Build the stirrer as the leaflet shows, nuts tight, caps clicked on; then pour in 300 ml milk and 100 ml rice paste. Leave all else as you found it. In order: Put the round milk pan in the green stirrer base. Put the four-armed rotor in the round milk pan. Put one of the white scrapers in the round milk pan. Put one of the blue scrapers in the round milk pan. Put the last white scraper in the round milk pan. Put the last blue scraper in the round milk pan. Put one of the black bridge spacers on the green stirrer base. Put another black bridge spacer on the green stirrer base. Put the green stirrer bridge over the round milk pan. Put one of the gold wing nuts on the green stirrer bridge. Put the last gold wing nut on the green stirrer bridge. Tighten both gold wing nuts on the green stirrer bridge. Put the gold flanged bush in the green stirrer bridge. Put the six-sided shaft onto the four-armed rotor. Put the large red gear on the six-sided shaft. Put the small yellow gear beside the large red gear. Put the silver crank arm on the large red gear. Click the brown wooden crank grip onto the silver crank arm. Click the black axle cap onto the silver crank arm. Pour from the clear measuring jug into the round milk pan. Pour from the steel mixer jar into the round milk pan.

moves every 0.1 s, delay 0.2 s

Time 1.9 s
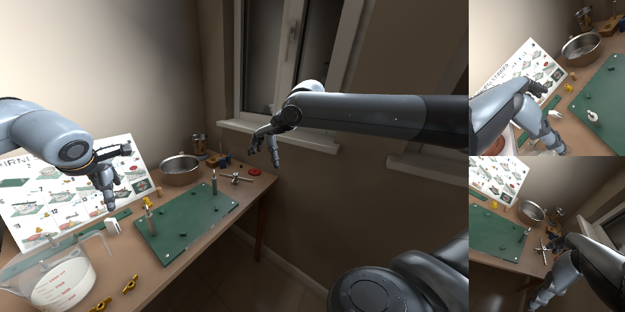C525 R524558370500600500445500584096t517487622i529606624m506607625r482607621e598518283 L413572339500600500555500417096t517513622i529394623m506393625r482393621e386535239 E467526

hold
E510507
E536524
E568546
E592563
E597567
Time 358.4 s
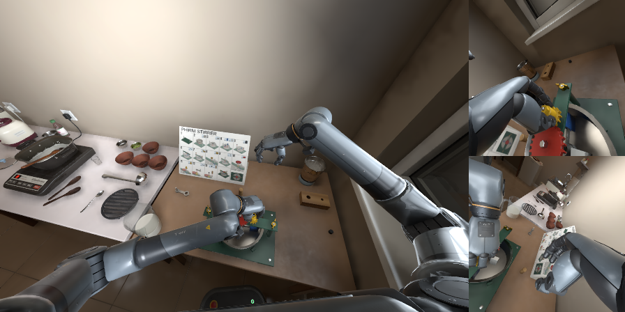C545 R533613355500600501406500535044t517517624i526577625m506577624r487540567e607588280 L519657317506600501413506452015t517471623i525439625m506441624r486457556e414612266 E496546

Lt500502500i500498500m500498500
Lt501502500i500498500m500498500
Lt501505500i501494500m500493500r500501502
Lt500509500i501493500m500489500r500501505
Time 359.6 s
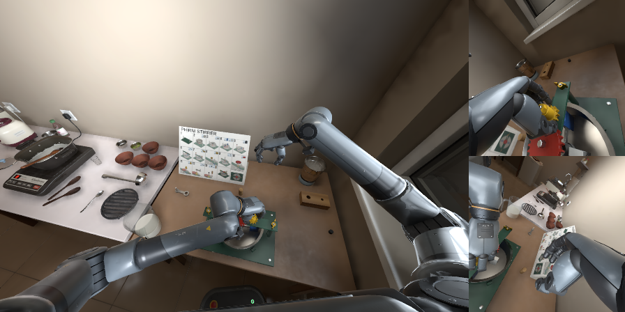C545 R533613355500600501406500535044t517517624i526577625m506577624r487540567e607588280 L518658317505600501412505452034t517479623i526429625m506429624r487460566e414613266 E496546

L500495500t500498500
L500494501
L500494500
hold
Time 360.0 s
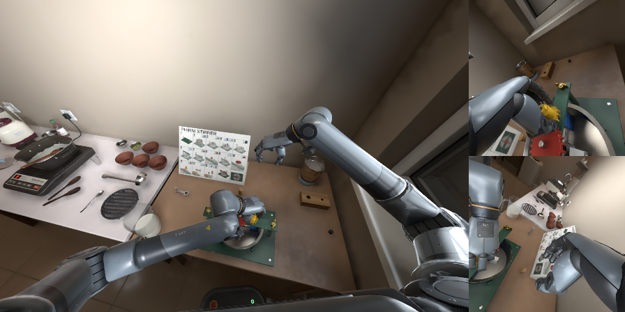C545 R533613355500600501406500535044t517517624i526577625m506577624r487540567e607588280 L518657317505600501412505452032t517477623i526429625m506429624r487460566e414612266 E496546

hold
hold
Lt500496500i499506500m500504500
hold
Lt500496500i499506500m500504500
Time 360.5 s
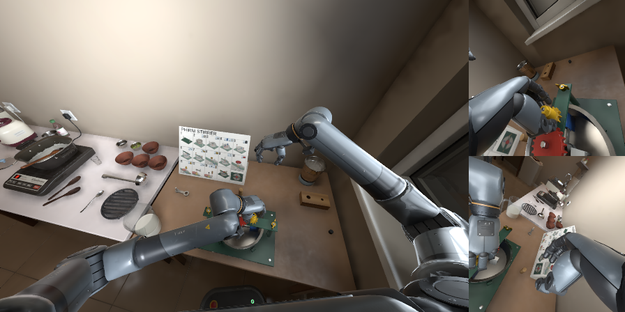C545 R533613355500600501406500535044t517517624i526577625m506577624r487540567e607588280 L518656317505600501413505452030t517476623i526430625m506430624r487460566e414612266 E496546

Lt500496500i499506500m500504500
Li499506500m500504500
Lt500496500i499506499m500504500
Lt500501500i500501499m500504500
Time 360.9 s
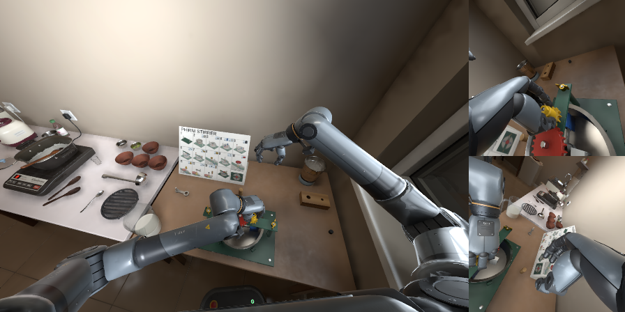C545 R533613355500600501406500535044t517517624i526577625m506577624r487540567e607588280 L518656317505600501413505452020t517472624i525437625m506435624r487460566e414612266 E496546

Lm500504500
Lm500505500
Lt501492498i500505499m500501499
L499500500t501486497i499507499m500504498r500500497
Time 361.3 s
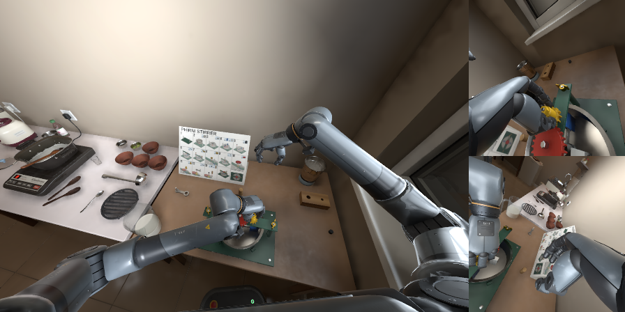C545 R533613355500600501406500535044t517517624i526577625m506577624r487540567e607588280 L518656317505600501413505452019t517473624i525438625m506438625r487460566e414612266 E496546

Li499507498
Lt501487497i499508498m500505498r500500497
Lr500500497
Lr500500497
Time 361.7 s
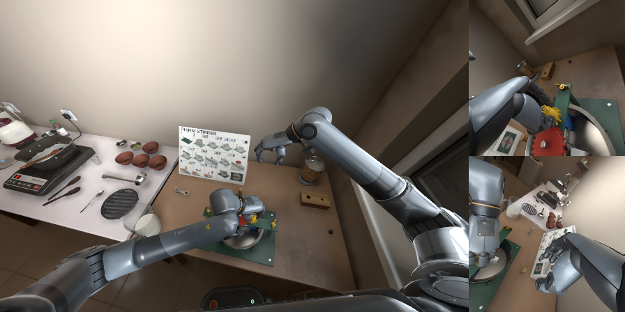C545 R533613355500600501406500535044t517517624i526577625m506577624r487540567e607588280 L518656317505600501412505452015t517470623i525439625m506439624r487460563e414612266 E496546

Lr500500497
hold
Lr500499497
L500499500500502500500e498496505
L500498500500504500500e496493508
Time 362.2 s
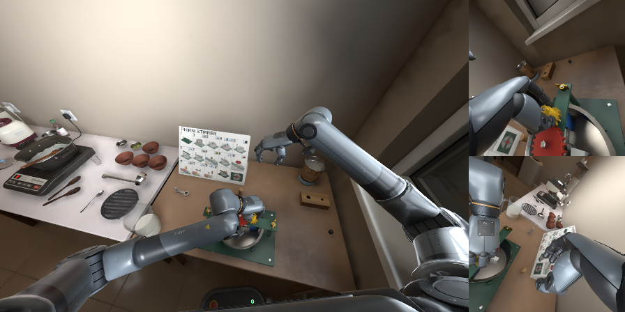C545 R533613355500600501406500535044t517517624i526577625m506577624r487540567e607588280 L518656317505600501412505452015t517470623i525439625m506439624r487460560e414612266 E496546

L500497500500506500500r500499499e496493509
L500497499500507500500
L500497499500506500500
hold
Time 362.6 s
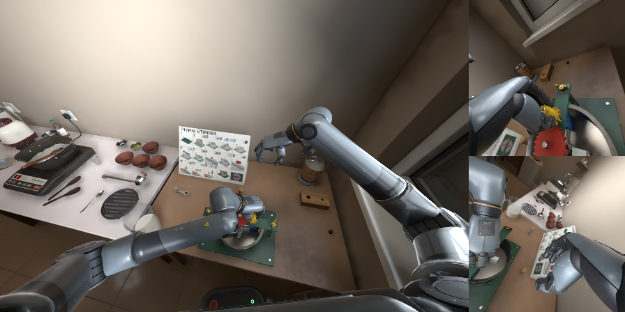C545 R533613355500600500406500535044t517517624i526577625m506577624r487540567e607588280 L518655317505600500409505458015t517470623i525439625m506439624r487458557e412609270 E496546

hold
hold
hold
hold
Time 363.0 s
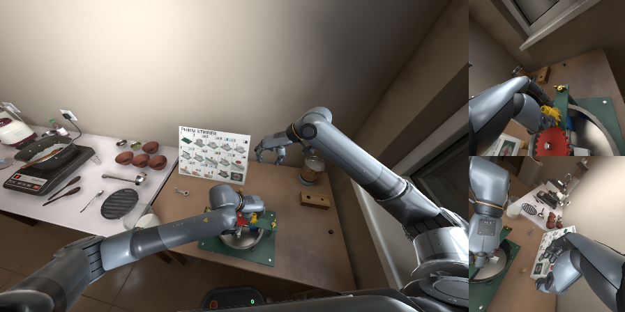C545 R533613355500600501406500535044t517517624i526577625m506577624r487540567e607588280 L518655317505600500408505461015t517470623i525439625m506439624r487458557e412609271 E496546

hold
L500500499500501500500
L500501499
L500502500500502499500
L500503500500504499500
L500502499500504500500
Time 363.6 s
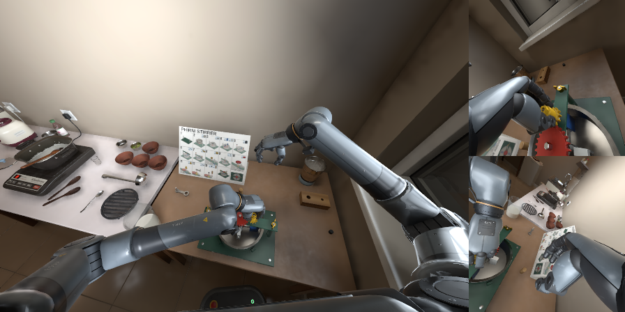C545 R533613355500600500406500535044t517517624i526577625m506577624r487540567e607588279 L518655316506600500407505463015t517470623i525439625m506439624r487458557e412608271 E496546

L500501500
L500501500500498500500
L500500499500494499500
L500499499500493499500
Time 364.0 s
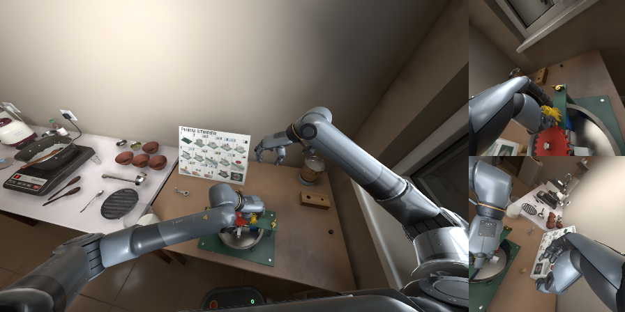C545 R533613355500600500406500535044t517517624i526577625m506577624r487540567e607588279 L518656317506600500406506466015t517470623i525439625m506439624r487458557e411607272 E496546

L500500500500495500500
L500501500500499500500i499508497r500499499
L500501499500503500500
L500500500500504500500
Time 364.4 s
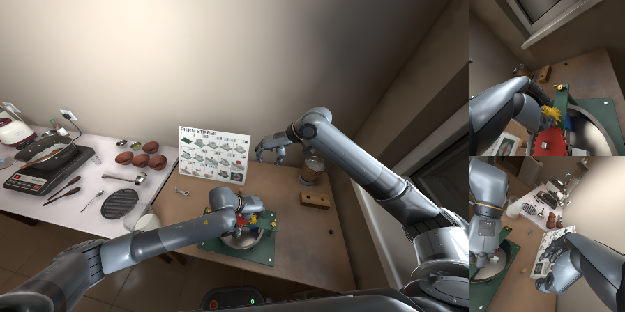C545 R533613355500600501406500535044t517517624i526577625m506577624r487540567e607588280 L518656317507600500409506459015t517470623i525439625m506439624r487458557e412610269 E496546

L500500500500503500500
L500500499500502500500
hold
hold
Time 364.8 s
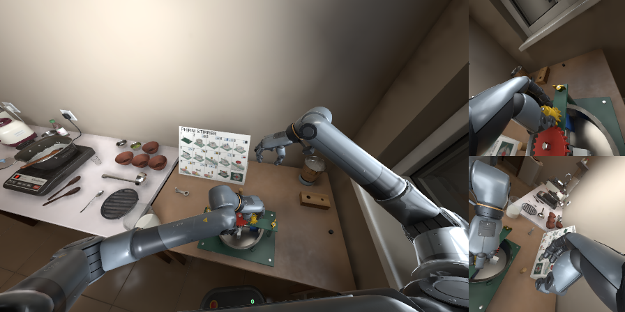C545 R533613355500600500406500535044t517517624i526577625m506577624r487540567e607588279 L518656316507600500407506463015t517470623i525439625m506439624r486457556e411609270 E496546

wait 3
L500501500
L500502500
L500503499
L499504499500499500500
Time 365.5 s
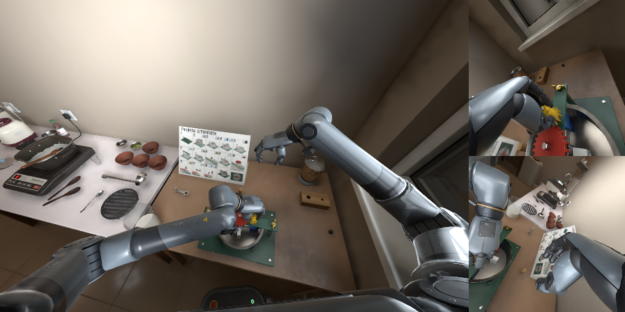C545 R533613355500600500406500535044t517517624i526577625m506577624r487540567e607588280 L518657317507600500407506464015t517470623i525439625m506439624r486457556e411608270 E496546

L499504499
L500503499t501491498i500506498m500504499
Lt500497499i500502499m500501499
Lt500501500i500499500m500499500
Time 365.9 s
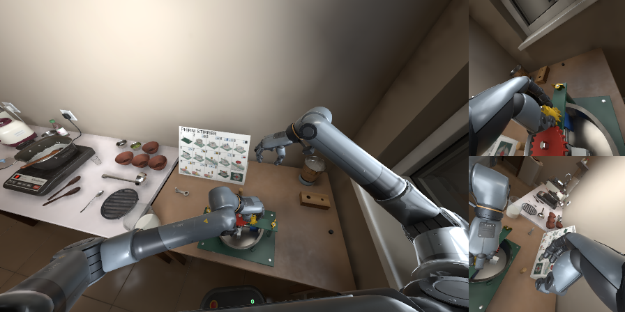C545 R533613355500600500406500535044t517517624i526577625m506577624r487540567e607588279 L518658316507600500407506463015t516470623i525439625m506438624r486457556e412609270 E496546

Lt500501500i500499500m500499500
Lt501502500i500498500m500498500
Lt501502500i500498500m500498500
Lt501506500i501493500m500494500r500501502
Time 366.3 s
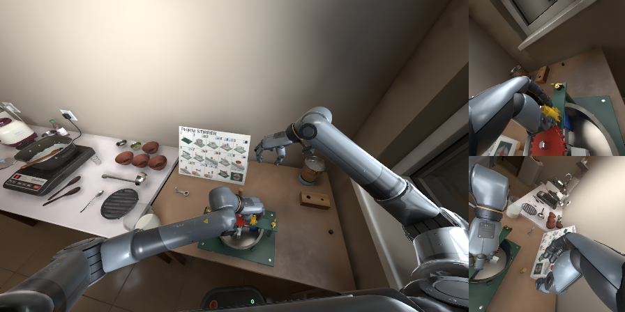C545 R533613355500600500406500535044t517517624i526577625m506577624r487540567e607588280 L518658316507600500407506463019t516472624i525437625m506436625r486457556e412609270 E496546

Li501492500m500492500r500501505
Lt500503500m500494500r500501505
Lt500501500r500501505
Lr500501505
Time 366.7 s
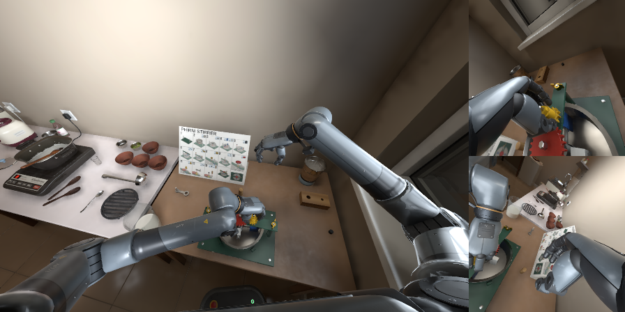C545 R533613355500600501406500535044t517517624i526577625m506577624r487540567e607588280 L518658316507600500407506463032t517477624i526430625m506429625r487458560e412609270 E496546

Lr500501505
hold
hold
Rt500499500i500501500m500499500
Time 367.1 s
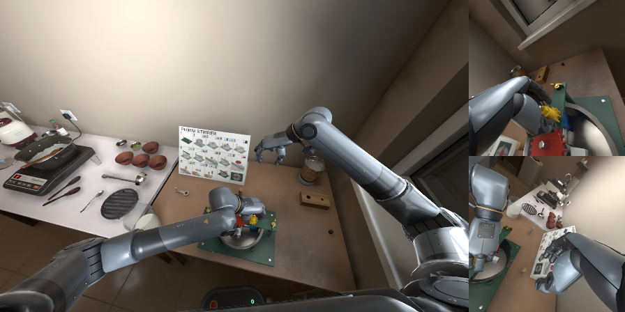C545 R533613355500600501406500535044t517517624i526577625m506577624r487540567e607588280 L518658316507600500407506463033t517478624i526429625m506428625r487459566e412609270 E496546

Rt500493501i501508501m500491497
Rt500482501i502518501m500475480
Rt500479500i502521500m500469461
Rt500479498i502519498m500479461
Rt500486497m500491475
